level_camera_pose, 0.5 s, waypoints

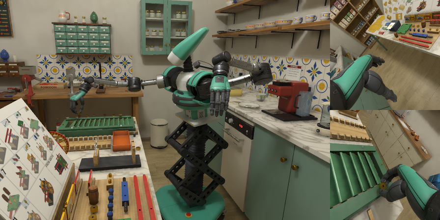R -560 410 1485, 1 100 -2, -65 -1 -76, 15, tips 14 30 124, 24 61 125, 7 60 125, -10 43 56, -22 42 51. L 202 236 923, -1 100 0, 20 1 98, 96, tips 15 12 123, 21 -106 124, 4 -106 125, -13 -107 122, -28 -104 102. Base. Camera 1366, 0 25 97, 100 -2 0
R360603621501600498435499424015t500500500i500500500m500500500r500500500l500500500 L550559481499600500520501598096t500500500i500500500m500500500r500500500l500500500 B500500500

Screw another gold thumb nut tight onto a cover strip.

R357603623500600499435499424000t501516495i499493498m499492496l501499501
